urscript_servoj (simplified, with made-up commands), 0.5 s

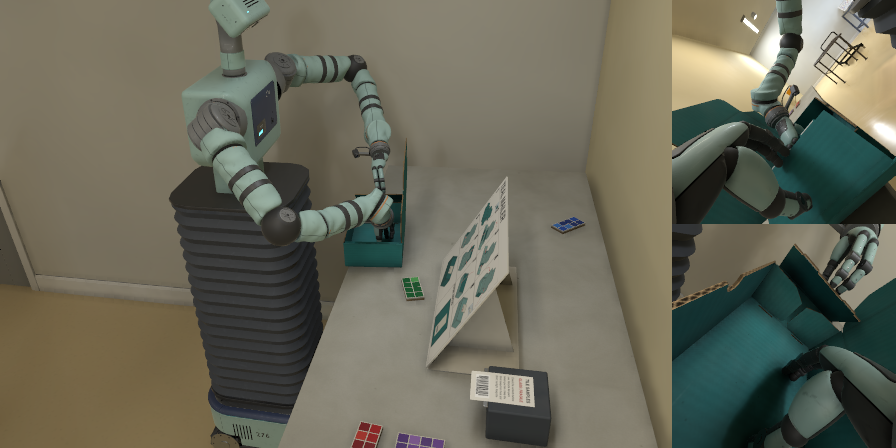R joints 43 40 -59 93 93 -59 -22, 416 -68 14, 1 1 -100, 11 99 1, 75, tips 13 -4 104, 17 83 105, 3 84 105. L joints 60 66 -90 115 -17 6 71, 380 86 105, 18 -41 -89, -15 89 -44, 45, tips 12 -12 105, 18 -71 105, 3 -67 105. Torso joints 347. Base. Camera 688 -1520 922, -24 84 -49, 97 23 -7
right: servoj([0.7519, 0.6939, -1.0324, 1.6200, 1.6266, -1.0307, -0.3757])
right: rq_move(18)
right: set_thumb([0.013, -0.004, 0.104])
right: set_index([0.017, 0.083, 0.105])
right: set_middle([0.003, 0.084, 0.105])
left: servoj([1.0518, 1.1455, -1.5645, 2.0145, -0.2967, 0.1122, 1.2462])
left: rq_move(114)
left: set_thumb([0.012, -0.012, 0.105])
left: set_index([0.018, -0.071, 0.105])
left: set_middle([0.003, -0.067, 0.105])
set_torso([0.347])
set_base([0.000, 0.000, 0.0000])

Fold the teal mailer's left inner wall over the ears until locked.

right: servoj([0.7549, 0.6838, -1.0456, 1.6000, 1.6232, -1.0419, -0.3749])
right: rq_move(29)
right: set_thumb([0.013, -0.004, 0.105])
right: set_middle([0.004, 0.077, 0.108])
left: servoj([0.7211, 1.1073, -1.2511, 1.9049, -0.3714, 0.3484, 0.9714])
left: rq_move(62)
left: set_thumb([0.012, -0.002, 0.105])
left: set_index([0.018, -0.080, 0.105])
left: set_middle([0.003, -0.077, 0.105])
set_base([0.000, 0.000, 0.0002])
